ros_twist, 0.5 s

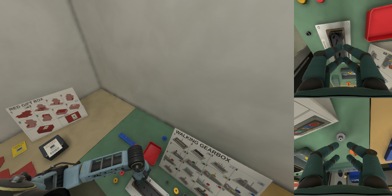R 128 -374 54, -22 22 -95, -70 -72 -1, 17, tips 19 -17 131, 19 17 131, -19 17 131, -19 -17 131. L 255 64 113, -7 -12 -99, 85 -52 0, 0, tips 19 8 131, 19 -8 131, -19 -6 131, -19 7 131. Base. Camera 134 15 779, 74 15 -65, 20 -98 0

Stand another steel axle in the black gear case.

right_twist: {linear: {x: 0.000, y: -0.001, z: 0.000}, angular: {x: 0.00, y: 0.00, z: 0.00}}
right_gripper: {position: 0.018}
right_thumb: {thumb_x: 0.000, thumb_y: 0.000, thumb_z: 0.000}
right_index: {index_x: 0.000, index_y: 0.000, index_z: 0.000}
right_middle: {middle_x: 0.000, middle_y: 0.000, middle_z: 0.000}
right_ring: {ring_x: 0.000, ring_y: 0.000, ring_z: 0.000}
left_twist: {linear: {x: -0.042, y: -0.040, z: -0.045}, angular: {x: 0.01, y: 0.00, z: 0.14}}
left_gripper: {position: 0.000}
left_thumb: {thumb_x: 0.000, thumb_y: 0.000, thumb_z: 0.000}
left_index: {index_x: 0.000, index_y: 0.000, index_z: 0.000}
left_middle: {middle_x: 0.000, middle_y: 0.000, middle_z: 0.000}
left_ring: {ring_x: 0.000, ring_y: 0.000, ring_z: 0.000}
cmd_vel: {linear: {x: 0.000, y: 0.000}, angular: {z: 0.000}}
